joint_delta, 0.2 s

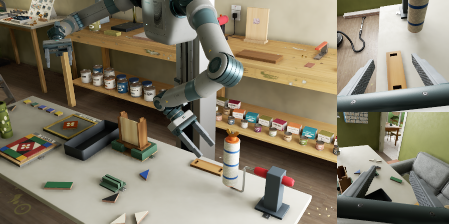R joints 51 53 -63 116 -81 25 -34, 592 -65 377, 32 90 -28, 94 -33 0, 83. L joints 48 63 -106 123 45 -110 7, 245 522 90, -27 71 -65, 93 36 0, 91. Torso joints 888. Base. Camera 1081 1498 880, -51 -74 -44, -82 57 -3

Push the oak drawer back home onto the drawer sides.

L494497498486494511496484 B500500500
